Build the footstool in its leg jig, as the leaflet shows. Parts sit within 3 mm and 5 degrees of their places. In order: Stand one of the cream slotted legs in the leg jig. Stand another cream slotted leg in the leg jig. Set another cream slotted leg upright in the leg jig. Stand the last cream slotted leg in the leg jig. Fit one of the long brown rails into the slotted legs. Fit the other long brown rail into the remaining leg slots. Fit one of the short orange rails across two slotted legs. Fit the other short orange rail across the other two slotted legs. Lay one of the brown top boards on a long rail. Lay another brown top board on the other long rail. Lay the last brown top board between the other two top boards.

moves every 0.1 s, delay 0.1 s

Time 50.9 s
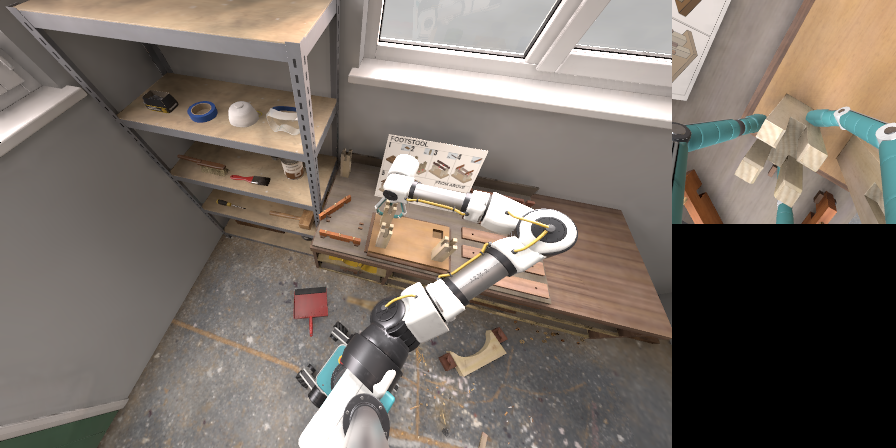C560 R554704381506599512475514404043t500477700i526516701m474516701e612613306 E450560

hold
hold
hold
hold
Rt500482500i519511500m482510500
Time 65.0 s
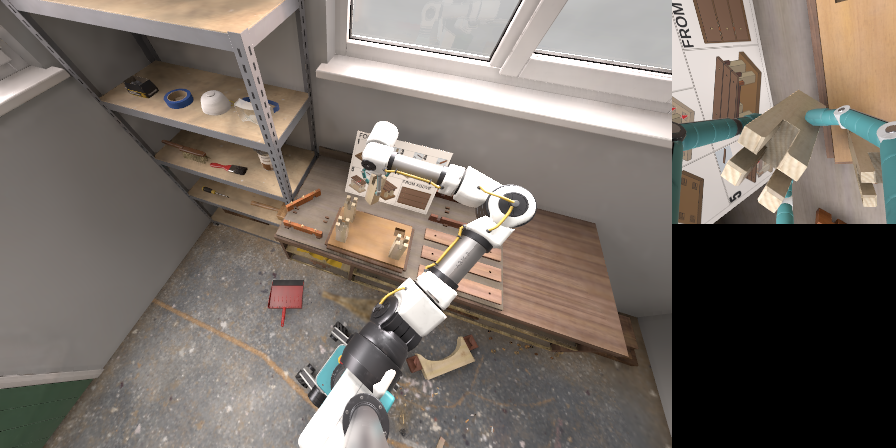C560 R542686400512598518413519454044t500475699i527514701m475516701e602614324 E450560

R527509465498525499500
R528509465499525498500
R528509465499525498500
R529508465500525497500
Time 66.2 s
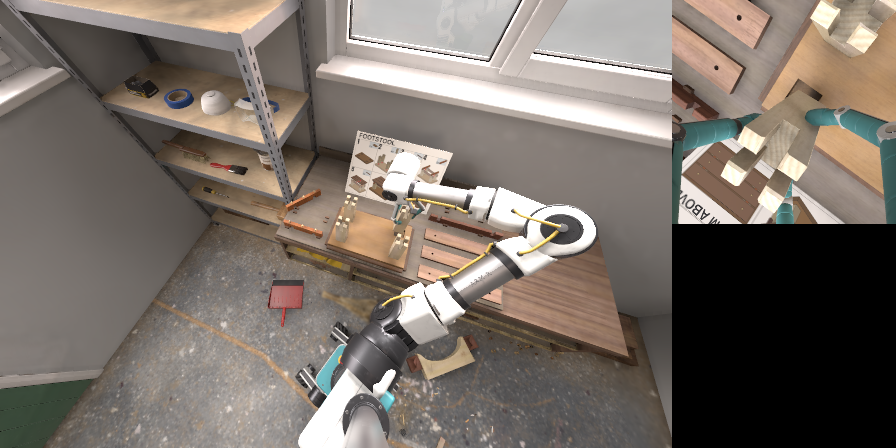C560 R569696369528596503408526530044t500475699i527514701m475516701e608600300 E450560

R505507494500504499500
hold
hold
hold
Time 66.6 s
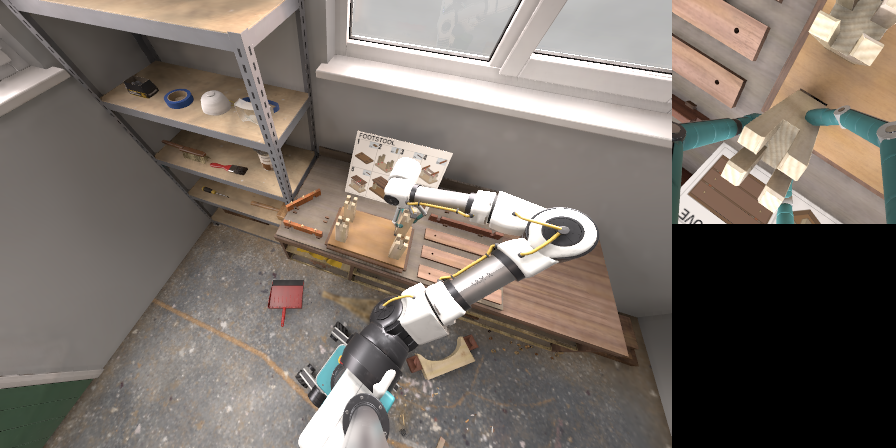C560 R571698367529596501410526535044t500475699i527514701m475516701e610602299 E450560

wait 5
R500503499
R500506499
R500510499
R500511499
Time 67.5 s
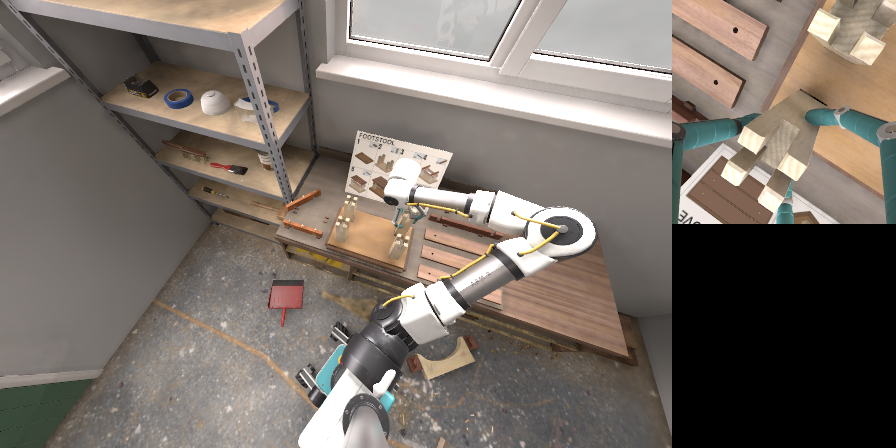C560 R571700367529596501410527535044t500475699i527514701m475516701e610602300 E450560

R500512498
R500513498
R500513498
R500513498
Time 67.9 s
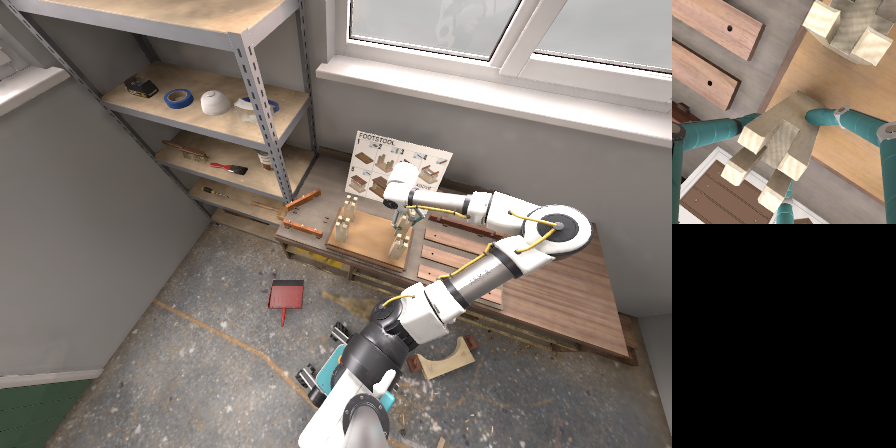C560 R571704367529596501410527535044t500475699i527514701m475516701e610603301 E450560

R500509498
hold
hold
hold
Rt500482500i518511500m483510500
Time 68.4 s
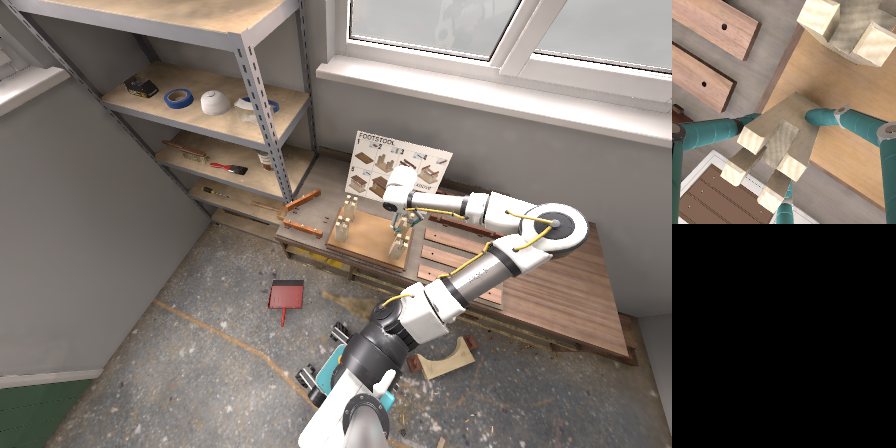C560 R571707367529596502410526535044t500475699i527514701m475516701e610603303 E450560

Rt500481500i520511500m481511500
Rt500480500i522512500m480512500
R500500499t500492500i511506499m490504499
Rt500500501i498500499m502498499
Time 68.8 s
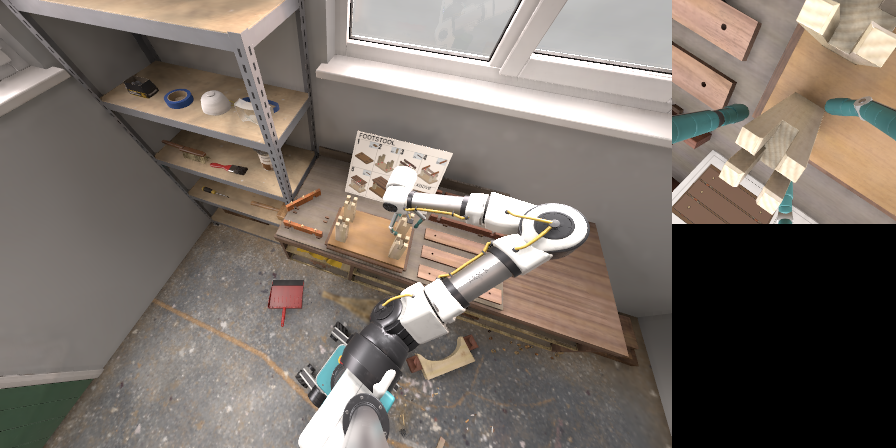C560 R571707367529596501410526535087t500454699i547526701m456527701e610603302 E450560

Rt500504500i494497499m506496499
Ri494497500m505496500
Rt500502500m503498500
hold
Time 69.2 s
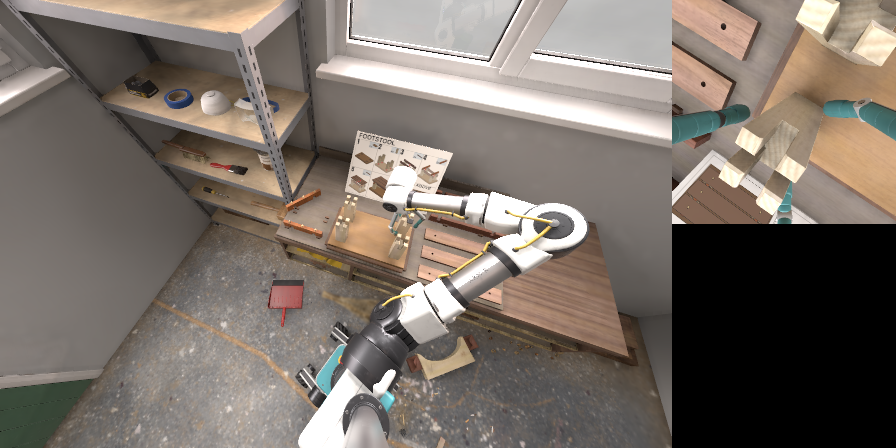C560 R571707367529596501410526535078t500457699i542524700m461523700e610603303 E450560

Ri499500500
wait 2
R500488498t500494500i501501500m497501500
R501476498501501500500
R501459498501502501500
R502449497502504501500e502493486
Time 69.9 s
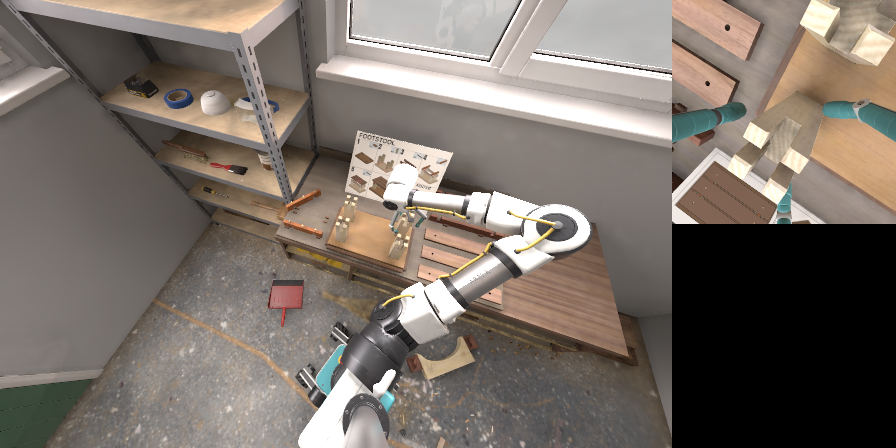C560 R571703367529596502410526536083t500452699i542524700m459524700e610603301 E450560

R508443493503509502500e512505481
R516444487505515502500e522518477
R531452483507520503500e526521469
R543463483507522503500e527526466
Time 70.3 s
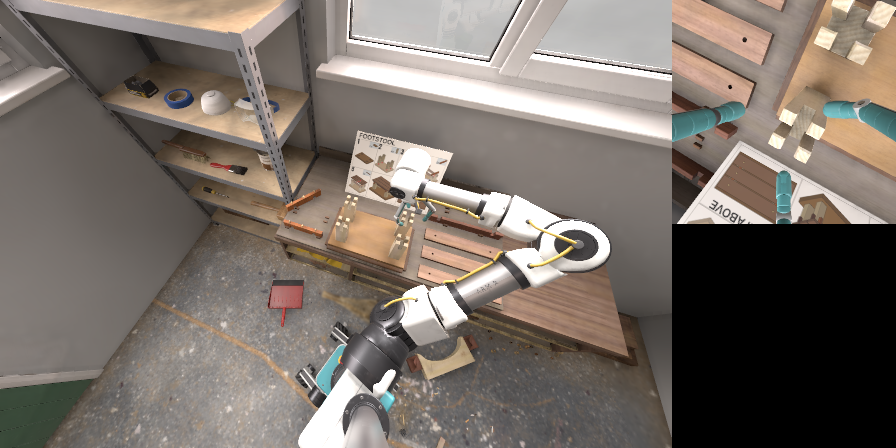C560 R574686365527596503414523546083t500452699i542524700m459524700e613603294 E450560

R554479490507523504500e522522467
R558493501507523504500e516518474
R560503513507524504500e511514485
R559510521507524503500e512523498
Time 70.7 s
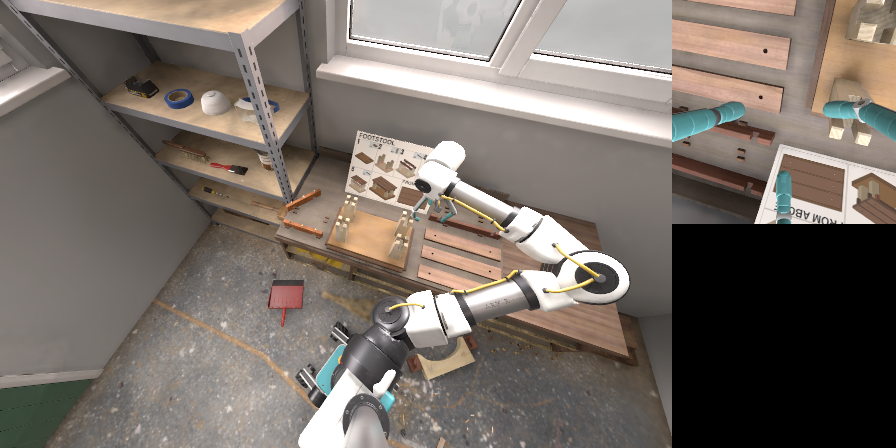C560 R590680364523597504427514567083t500452699i542524700m459524700e621610282 E450560

R556514527507523503500e511525507
R553517531507523503500e508522513
R552518533507523503500e503515515
R551518534506523504500
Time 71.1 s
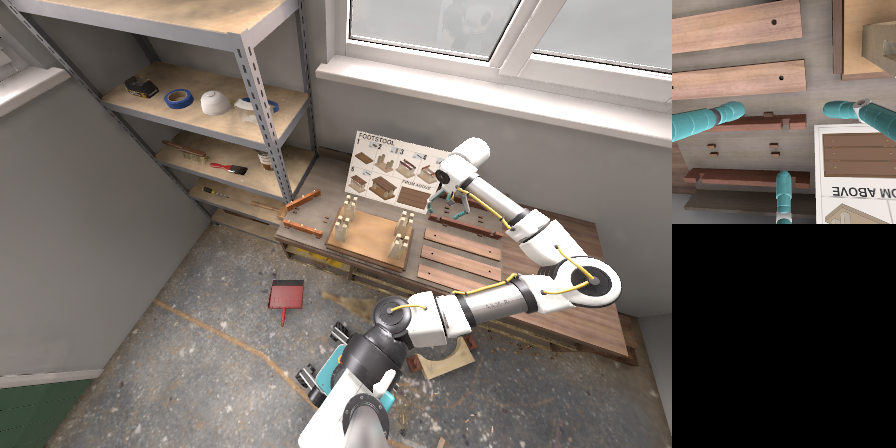C560 R607684373520598505447506585083t500452699i542524700m458524700e625618281 E450560

R551518534506523504500
R550519534506524504500
R550519534507524504500
R550519534506524504500
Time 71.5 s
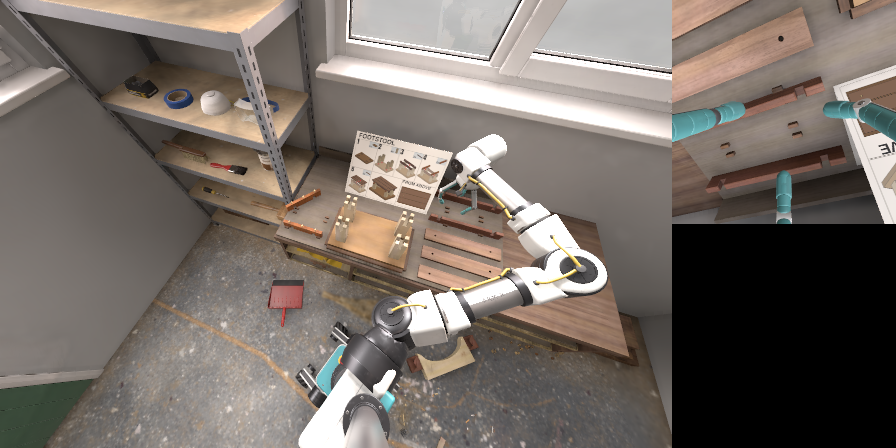C560 R623690384516599506471499596083t500452699i542524700m458524700e625621287 E450560

R550519534506523504500
R550520534506523504500
R550521533506523504500
R550521533505524504500
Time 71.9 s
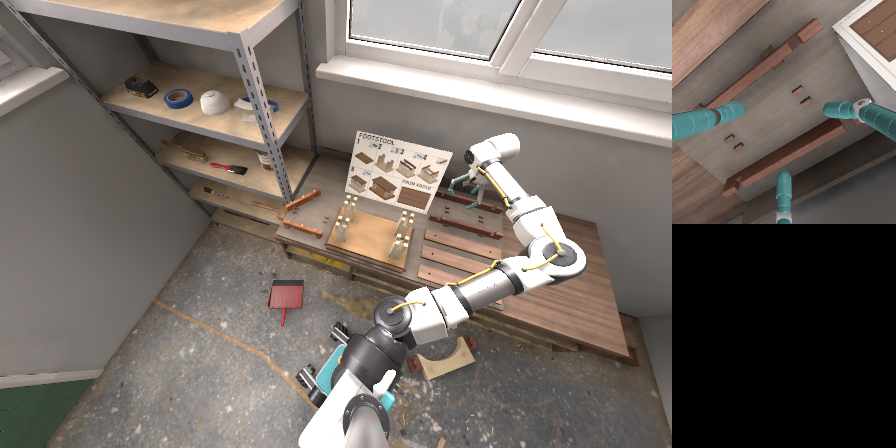C560 R638697396513599508496492600083t500452699i542524700m458524700e624625295 E450560

R550521531505523504500
R547521530504522504500
R541520524504520504500
R533518519503516503500
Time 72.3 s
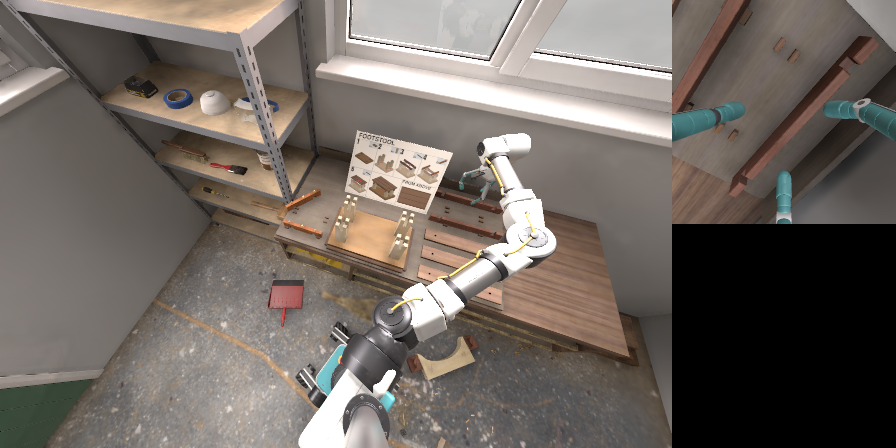C560 R653704407509599510522489597083t500452699i542524700m458524700e620632308 E450560

R521512510503511501500
R511506504
hold
hold
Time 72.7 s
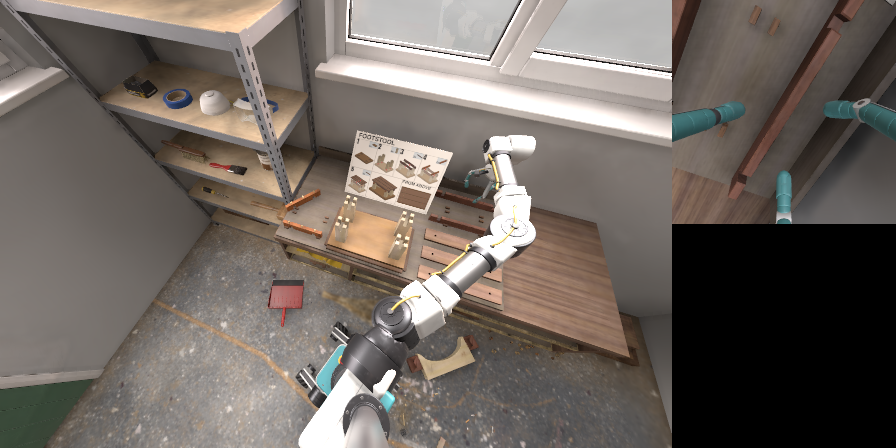C560 R660708410508599511534487593083t500452699i542524700m458524700e616638317 E450560

R500499498500500500500
hold
hold
R499499498
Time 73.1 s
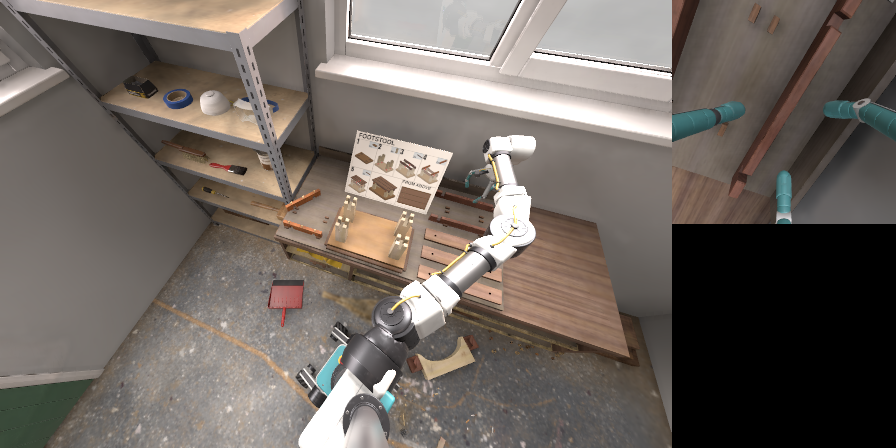C560 R660708411508599511534487593083t500452699i542524700m458524700e616638317 E450560

R499505499
R500517500
R500531501
R501541501500500499500
R501542501
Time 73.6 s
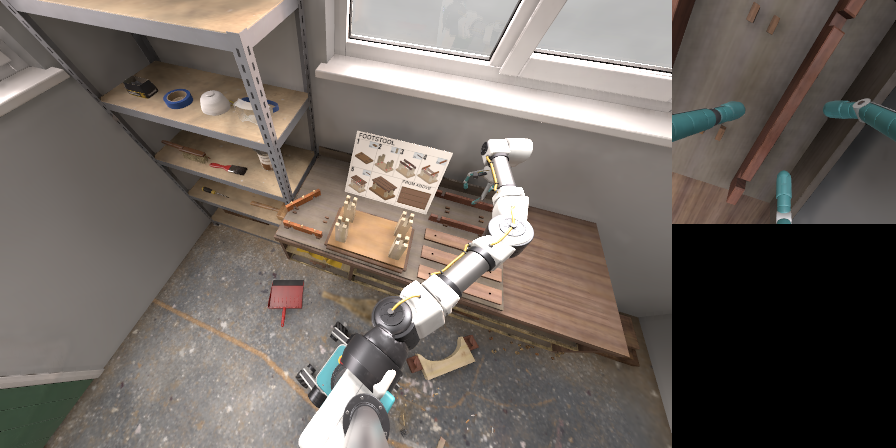C560 R660712411508599511534487593083t500452699i542524700m458524700e616639318 E450560

R500536500
R500526499
hold
hold
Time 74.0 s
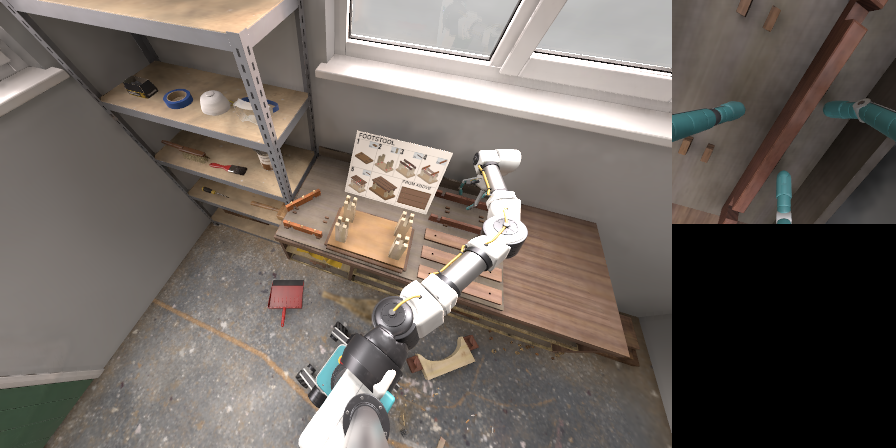C560 R660724412509599511534487593083t500452699i542524700m458524700e615643319 E450560

R499501498
hold
hold
hold
hold
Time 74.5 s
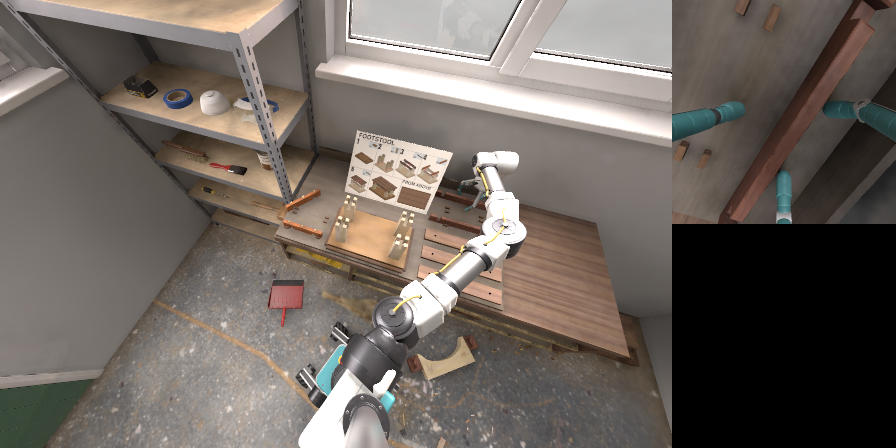C560 R660726412509599511534487593083t500452699i542524700m458524700e615643319 E450560

hold
R499499497
hold
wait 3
Rt500519501i485491500m515492500
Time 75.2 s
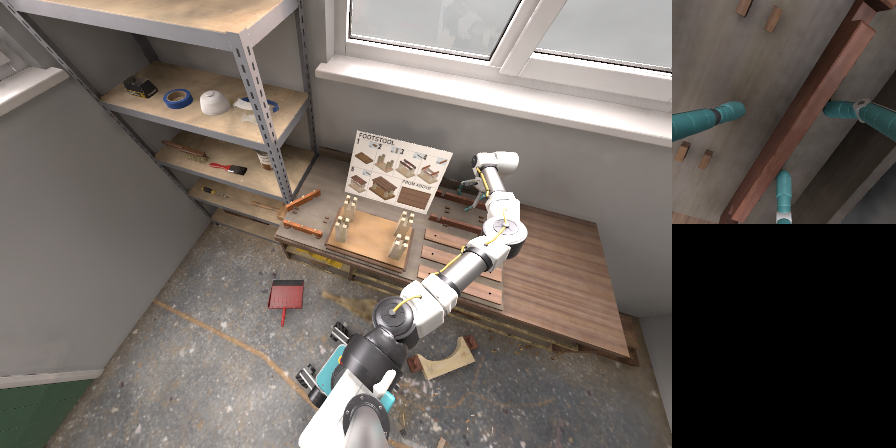C560 R660726411509599511534487593083t500452699i542524700m458524700e616643319 E450560

Rt500515502
Rt500515501
Rt500516500
Rt500517499
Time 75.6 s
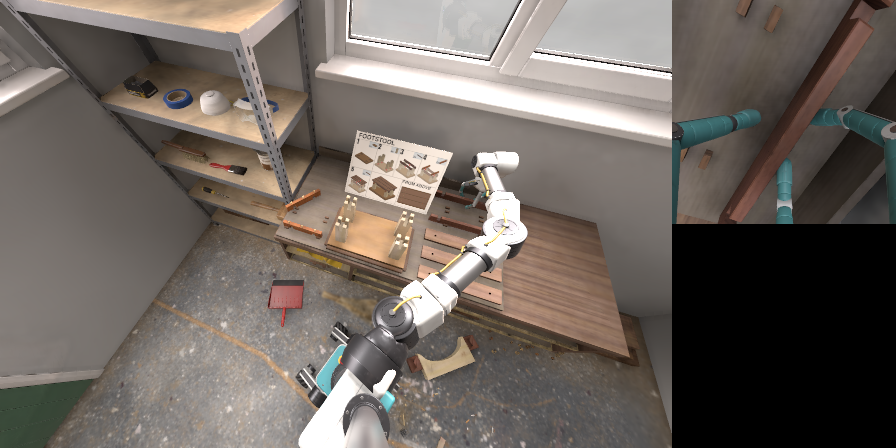C560 R660726411509599511534487593050t500469701i528516700m473516700e616643319 E450560

Rt500517499
Rt500516498
hold
Rt500508498
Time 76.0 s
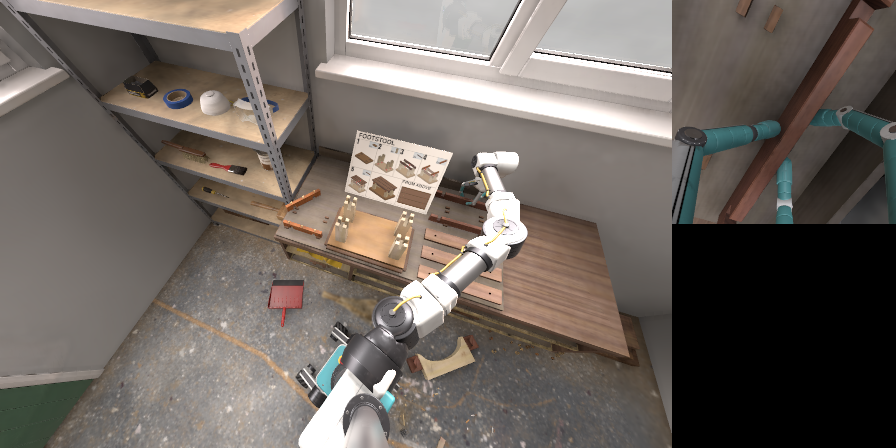C560 R660726411509599511534487593035t500491700i527516700m473517700e616643319 E450560

Rt500511497i500498499m500498500
Rt500513495i499496498m500496499
Rt500515495i499494498m500493499
Rt500516493i499491497m500490498
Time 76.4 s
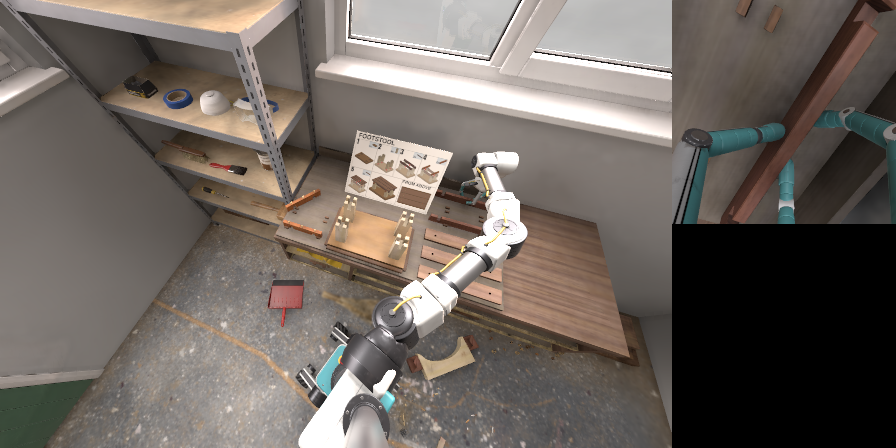C560 R660726411509599511534487593034t500495699i527519699m473519700e616643318 E450560

Rt500516493i498488498m500488498
R500493498t500516493i498486499m500485498
R500485497
R501474491
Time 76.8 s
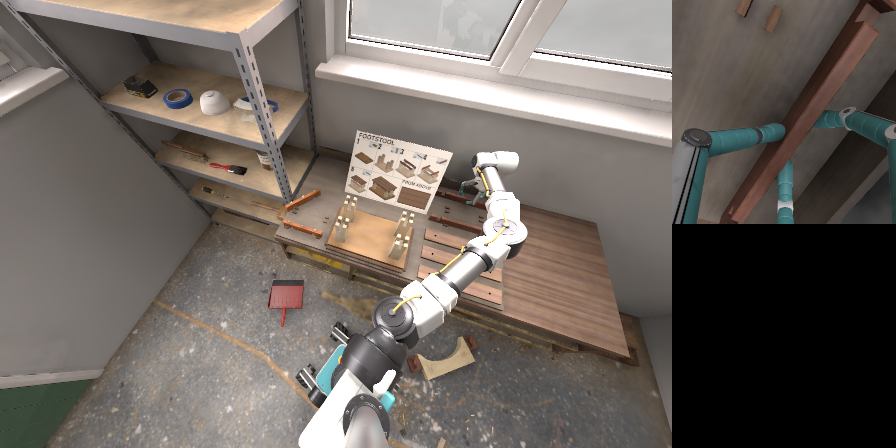C560 R660726411509599511534487593034t500495699i527518699m472517699e616643318 E450560

R502466481
R502458468
R500452458
R494449452
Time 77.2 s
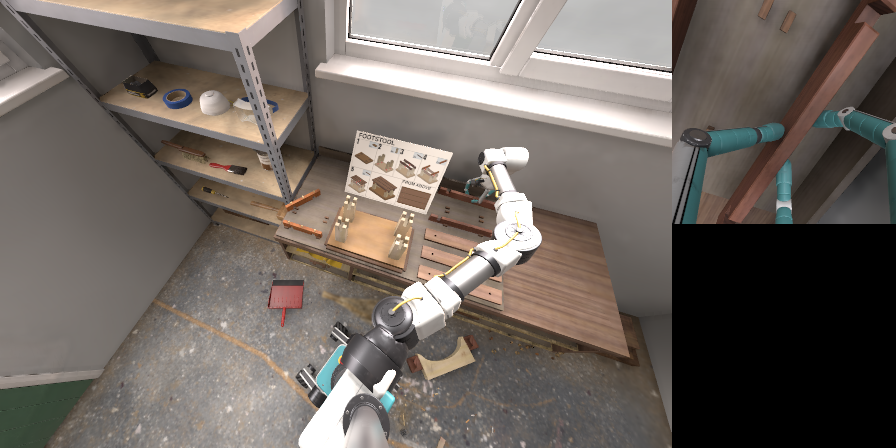C561 R661716406509599511534487593034t500494699i527517699m472516699e618638312 E450560

R487448449
R479449451
R471451453
R462454457
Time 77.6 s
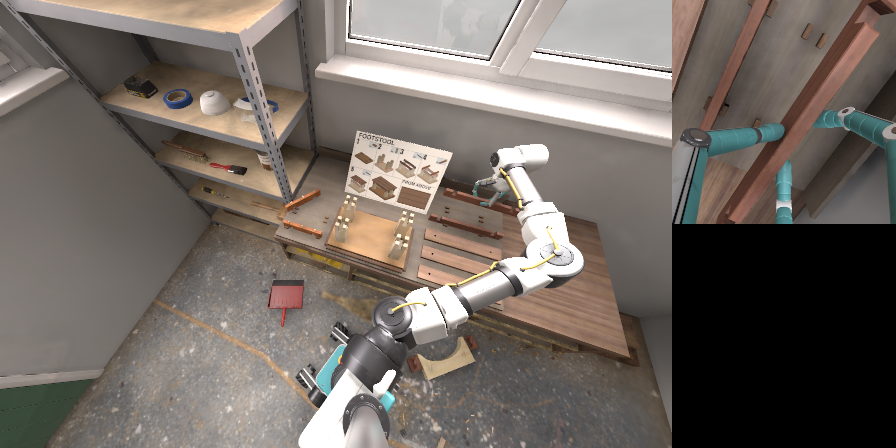C560 R657700391510599511534486593034t500494699i527517699m472516699e624628294 E450560

R454458461
R447463466
R441467471499499501500e498484474
R437473476e503501483
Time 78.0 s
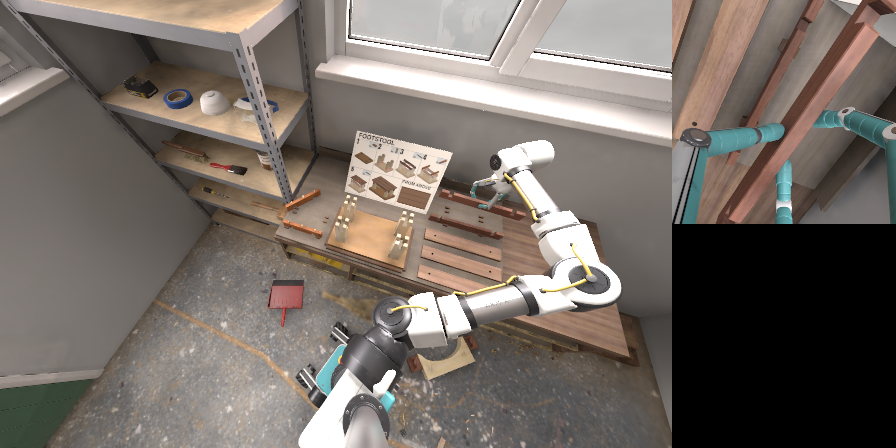C560 R643687379510599511534486593034t500494699i527517699m472516699e625619279 E450560

R434477481e509518493
R432481486e508519502
R431483490
R429486493
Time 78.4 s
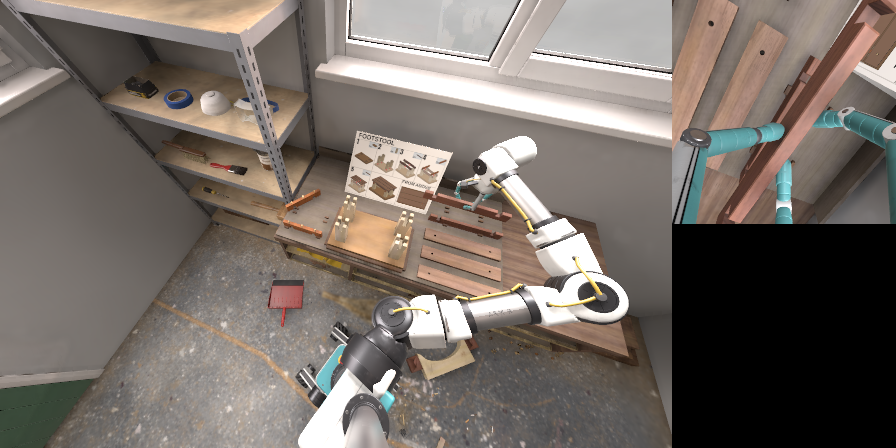C560 R621680374509599511533487593033t500494699i527517699m472516699e627621274 E450560

R428489495
R428492497500499501500
R428494499
R428496501
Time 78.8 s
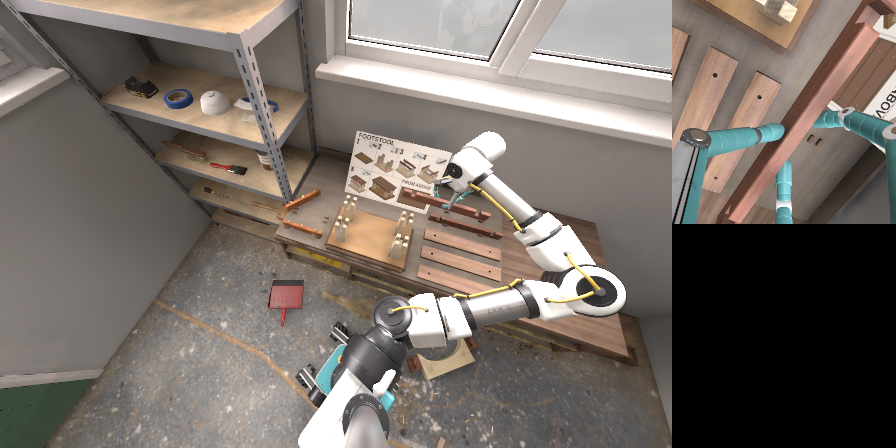C560 R599677373510599511533487594033t500494699i527517699m472516699e626619278 E450560

R427497502
R427499503e486495544
R428500503e483495547
R428501504e478491548
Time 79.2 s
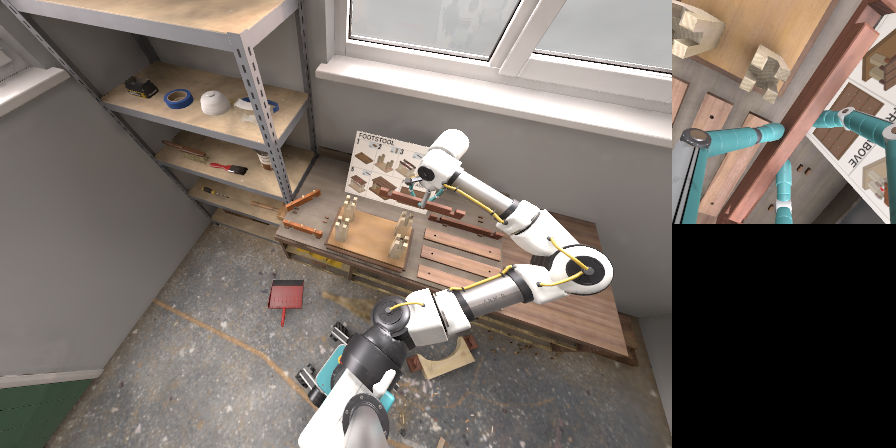C560 R576676374510599511532487594033t500494699i527517699m472516699e622615288 E450560

R428502504500499501500e475491550
R431503504
R437505502
R450507501
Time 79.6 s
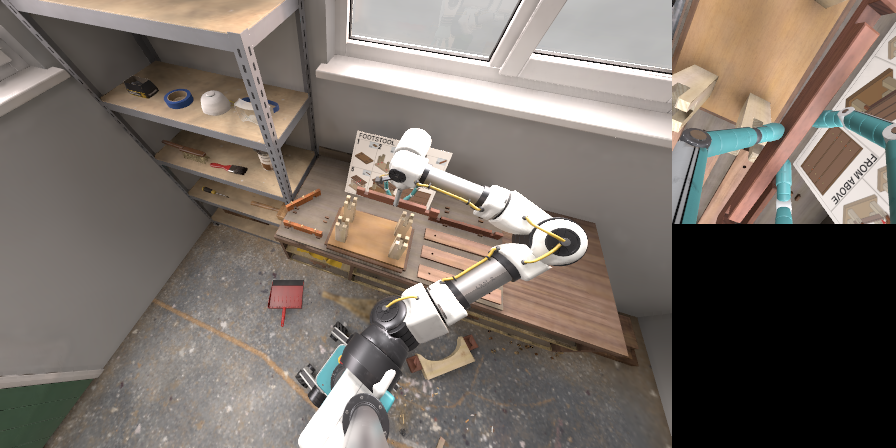C560 R553677375510599511532487594033t500494699i527517699m472516699e616613302 E450560

R465511499500500501500
R480511498
R491508497
R497503498
